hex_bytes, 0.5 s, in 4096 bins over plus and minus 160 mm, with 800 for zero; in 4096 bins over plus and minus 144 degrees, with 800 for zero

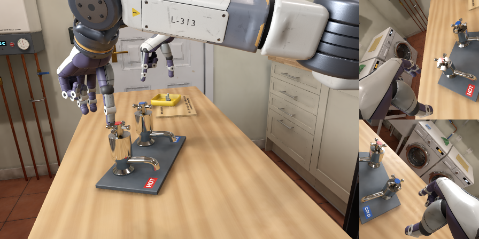R -78 169 850, 0 100 0, -93 -1 -37, 53, tips 15 -1 124, 15 90 128, 6 44 74, -10 41 64, -21 40 58. L -159 166 499, 0 100 1, 65 1 -76, 77, tips 15 -1 124, 24 -93 126, 6 -93 125, -10 -40 66, -21 -39 59. Base. Camera 368, -1 35 94, 100 4 0

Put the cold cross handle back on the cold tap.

33B3A36C77FE7FE8A573C8008008008027F18068008008008007F380B7FA7F181B80080080080080080031A800800800800800800800800800800800800800800800800800800
